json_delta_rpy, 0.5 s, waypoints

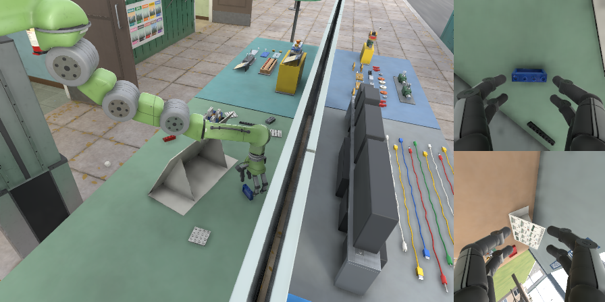R 566 -497 396, 63 -39 -67, 77 29 56, 59, tips 18 -38 147, 18 37 146, -18 38 146, -18 -38 147. L 504 577 56, 0 0 -100, -90 43 0, 76, tips 19 46 147, 18 -47 147, -18 -46 147, -18 46 147. Base. Camera 883 -191 880, -44 66 -61, 81 59 5

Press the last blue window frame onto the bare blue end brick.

{"right": {"position": {"x": 0.1, "y": 0.0, "z": 0.0}, "thumb": {"thumb_x": 0.0, "thumb_y": 0.1, "thumb_z": -0.7}, "index": {"index_x": 0.0, "index_y": 0.3, "index_z": 0.0}, "middle": {"middle_x": 0.0, "middle_y": 0.3, "middle_z": 0.0}, "ring": {"ring_x": 0.0, "ring_y": 0.1, "ring_z": 0.1}}, "left": {"position": {"x": 0.7, "y": -0.2, "z": -21.8}, "rotation": {"roll": -0.1, "pitch": -0.1, "yaw": 0.3}, "grip": 0.60, "thumb": {"thumb_x": 0.0, "thumb_y": 0.3, "thumb_z": 0.0}, "index": {"index_x": 0.0, "index_y": 0.0, "index_z": -0.3}, "middle": {"middle_x": 0.0, "middle_y": 0.7, "middle_z": -0.2}, "ring": {"ring_x": 0.0, "ring_y": 0.3, "ring_z": -0.2}}}
